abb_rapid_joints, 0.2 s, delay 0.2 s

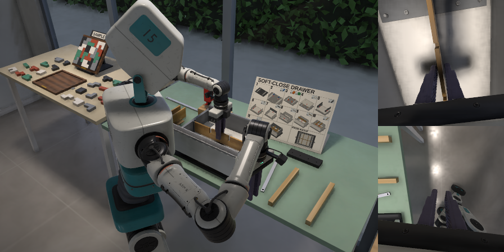R joints 106 82 -85 123 -75 107 113, 330 -360 214, -1 0 -100, -94 -35 0, 18. L joints 86 37 -88 103 87 -91 6, 449 147 89, 0 1 -100, 87 50 0, 18. Torso joints 401. Base. Camera -115 -1039 1027, 27 79 -56, 94 -35 -4
T_ROB_R: MoveAbsJ [106.4,81.6,-84.6,123.2,-75.4,106.8,113.4], vmax, fine, tool0;
T_ROB_R: g_MoveTo 17.8;
T_ROB_L: MoveAbsJ [86.3,36.9,-87.9,102.9,87.1,-90.9,6.0], vmax, fine, tool0;
T_ROB_L: g_MoveTo 17.5;
Set_torso [401.2];
Set_base [0.0,0.0,0.0];

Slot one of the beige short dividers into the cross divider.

T_ROB_L: MoveAbsJ [88.9,36.9,-85.8,103.0,90.0,-94.0,6.1], vmax, fine, tool0;
